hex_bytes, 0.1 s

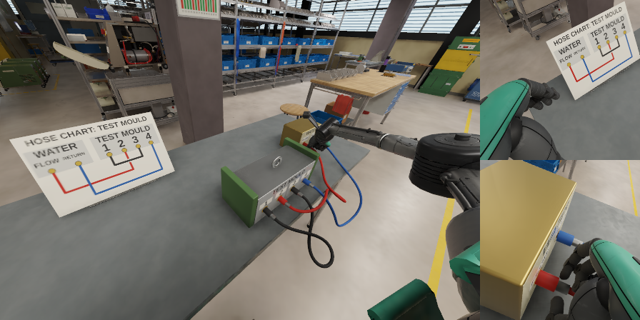R 357 436 657, -23 93 27, 78 1 62, 13, tips 17 26 106, 18 65 108, 7 44 66, -10 42 58, -22 41 52. L -502 186 52, 35 92 17, 44 0 -90, 96, tips 15 12 123, 21 -106 124, 4 -106 126, -13 -106 122, -28 -105 102. Base. Camera 1313, 3 62 78, 100 -4 0

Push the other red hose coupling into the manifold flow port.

800800800800800800DD07FF80D8038008008008007FF8298017EC7FB80B7E281B800800800800800800000800800800800800800800800800800800800800800800800800800
